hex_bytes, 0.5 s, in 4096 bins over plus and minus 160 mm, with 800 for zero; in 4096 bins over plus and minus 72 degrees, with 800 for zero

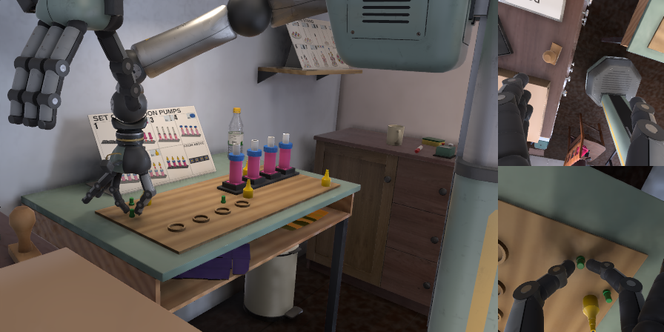R -251 367 946, 0 100 -1, -96 1 26, 13, tips 0 -17 145, 23 103 129, 0 14 146, -23 102 129. L -186 75 518, 0 100 0, 47 0 88, 126, tips 0 76 145, 23 -74 147, 0 -74 147, -23 -74 147. Base. Camera 398, 1 26 96, 100 -5 0

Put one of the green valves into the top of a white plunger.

7FF7FB8178007FB7F2FFF80082B7F48007C882B8007BC7E98007B6840800800800800800800000800800800800800800800800800800800800800800800
